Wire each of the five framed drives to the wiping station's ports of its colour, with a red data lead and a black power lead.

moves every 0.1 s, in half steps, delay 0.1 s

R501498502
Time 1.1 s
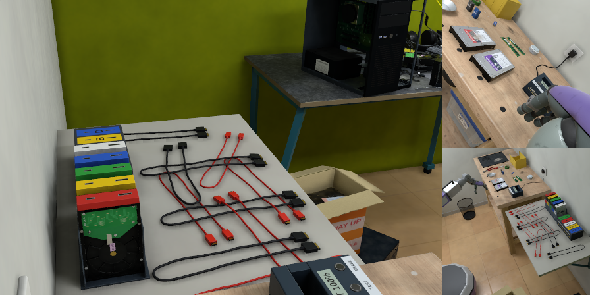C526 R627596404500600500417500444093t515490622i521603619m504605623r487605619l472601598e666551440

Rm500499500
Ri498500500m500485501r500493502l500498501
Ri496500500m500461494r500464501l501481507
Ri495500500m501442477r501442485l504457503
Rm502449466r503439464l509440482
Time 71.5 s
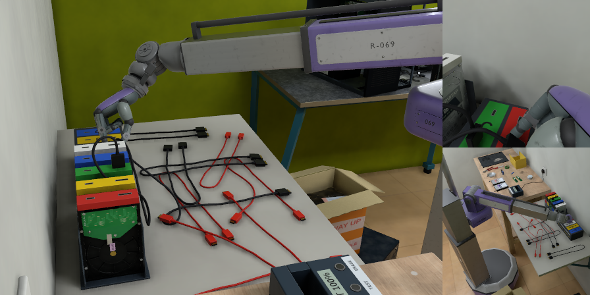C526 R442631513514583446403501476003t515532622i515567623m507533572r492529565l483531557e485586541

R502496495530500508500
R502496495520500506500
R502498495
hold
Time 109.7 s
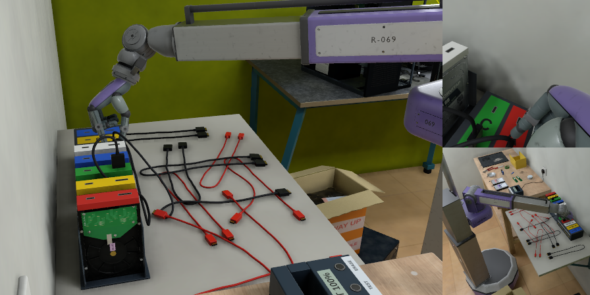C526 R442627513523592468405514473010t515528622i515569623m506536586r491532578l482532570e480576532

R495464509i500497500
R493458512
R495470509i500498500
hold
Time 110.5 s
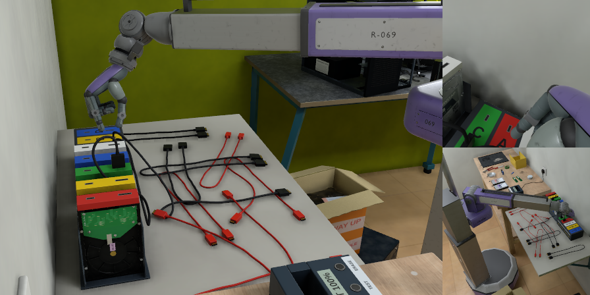C526 R440620515523592468405514473009t515528622i515567623m506537586r491532578l481532571e478569534

R532476494507508497500
R559472490517516494500t500499500
R585480482530528488500
R603496480539538484500
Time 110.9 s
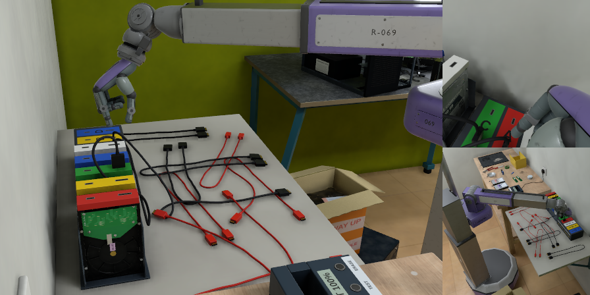C526 R446617514523593471404517479012t515526622i515569623m506537586r491532578l481532571e484565530

R609504478543542484500
R611512479545542483500
R611518479545542483500
R610522479544542481500
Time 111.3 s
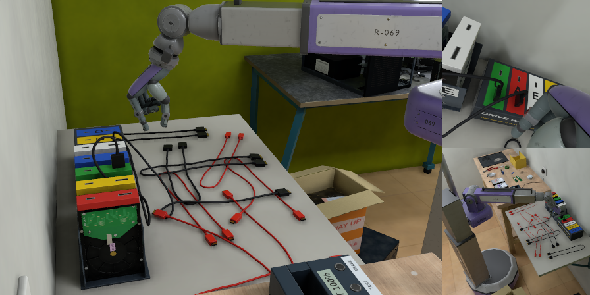C526 R469618510529596492406529516012t515526622i515569623m506537586r491532578l481532571e504561511

R608524480542540482500
R605526479542540482500
R605530479542540482500
R606534481542540482500
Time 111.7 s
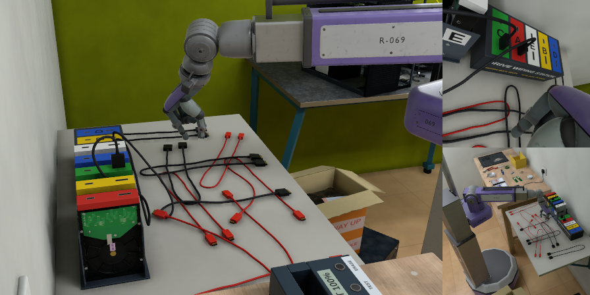C526 R490623507539591509418530549012t515526622i515569623m506537586r491532578l481532571e518564492

R604536482541538483500
R604538482541538483500
R602542481538540482500
R598548483538538482500
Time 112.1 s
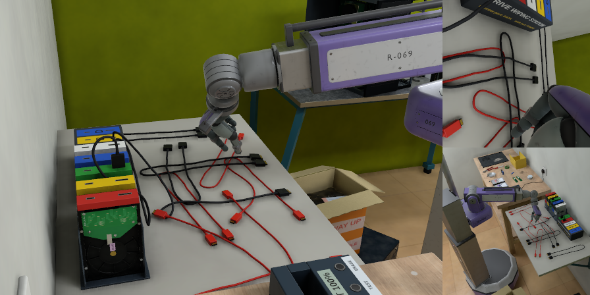C526 R509628504551584520435522573012t515526622i515569623m506537586r491532578l481532571e528574477

R594552484536536483500
R584554487531530486500
R568554490522522490500
R549552492512512492500
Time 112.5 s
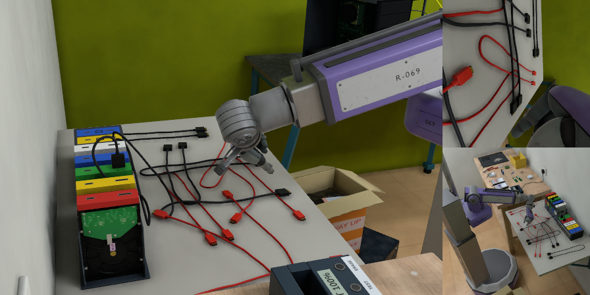C526 R529639501565572526458506590012t515526622i515569623m506537586r491532578l481532571e534588468

R529548495505506496500
R514536498
R504518498
hold
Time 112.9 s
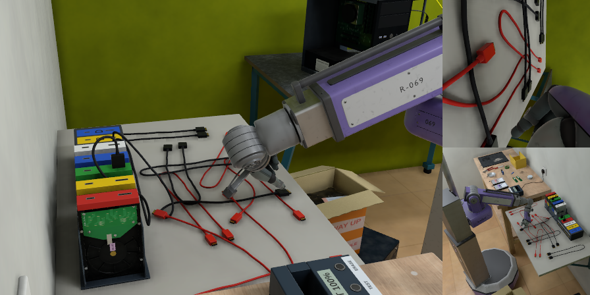C526 R535647500567569526461503592012t515526622i515569623m506537586r491532578l481532571e537598466

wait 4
R501500502
hold
hold
hold
R512512507498506505500
R521526512497510508500
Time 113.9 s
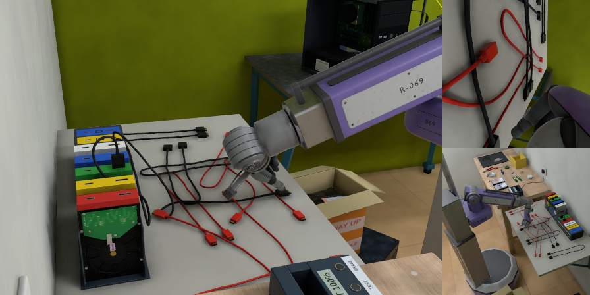C526 R535647500568569525461504592012t515526622i515569623m506537586r491532578l481532571e537599467

R519528513497508508500
R509524505
R503516501
R500512500
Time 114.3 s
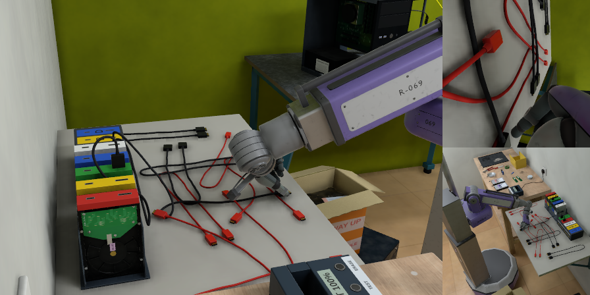C526 R538652502566572521466504594012t515526622i515569623m506537586r491532578l481532571e539601469

R498508501
R500506500
R500506500
hold
